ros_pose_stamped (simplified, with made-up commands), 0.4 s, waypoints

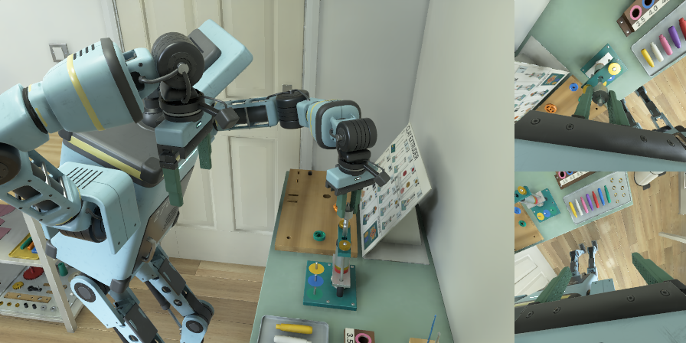R 328 -281 509, 0 0 -100, 0 -100 0, 110. L 574 39 264, -1 0 -100, -73 -69 0, 27. Base. Camera 633 -846 904, -27 81 -52, 95 30 -2
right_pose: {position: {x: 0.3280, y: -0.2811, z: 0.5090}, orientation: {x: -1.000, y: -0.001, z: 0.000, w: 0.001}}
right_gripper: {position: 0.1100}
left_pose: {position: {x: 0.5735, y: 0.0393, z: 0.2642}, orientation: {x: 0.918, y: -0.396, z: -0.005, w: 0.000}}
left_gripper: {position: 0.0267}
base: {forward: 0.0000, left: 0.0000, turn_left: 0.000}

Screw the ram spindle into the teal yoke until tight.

right_pose: {position: {x: 0.3277, y: -0.2813, z: 0.5089}, orientation: {x: -1.000, y: -0.001, z: 0.000, w: 0.000}}
left_pose: {position: {x: 0.5741, y: 0.0384, z: 0.2553}, orientation: {x: 0.918, y: -0.396, z: -0.005, w: 0.000}}
left_gripper: {position: 0.0000}
base: {forward: 0.0000, left: 0.0001, turn_left: 0.000}
